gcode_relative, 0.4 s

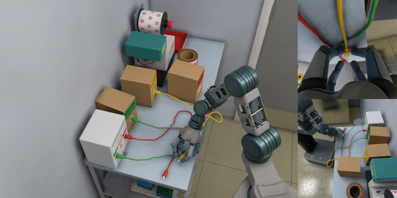R 466 -20 811, 4 60 -80, -66 62 42, 38, tips 0 -29 158, 29 0 157, 0 29 157, -29 0 157. Camera 108 650 2089, 41 -52 -75, -82 -57 -5

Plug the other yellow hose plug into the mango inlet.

G91 G1 X-2.4 Y-0.8 Z-2.1 A3.4 B-0.2 C0.2 S38.5
